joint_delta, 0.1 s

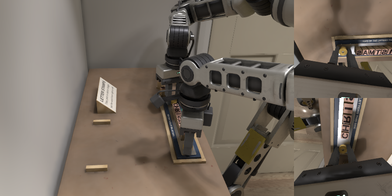R joints 36 66 -51 128 -113 92 -30, 321 -262 30, 0 0 -100, 100 -8 0, 23. L joints 85 3 -102 82 -94 77 41, 412 -57 31, 0 0 -100, -64 -77 0, 24. Torso joints 386. Base. Camera 751 329 468, -42 -75 -51, -88 48 2

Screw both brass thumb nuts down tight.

R477489527500492514788493 L503500496501502497205492 B500500500
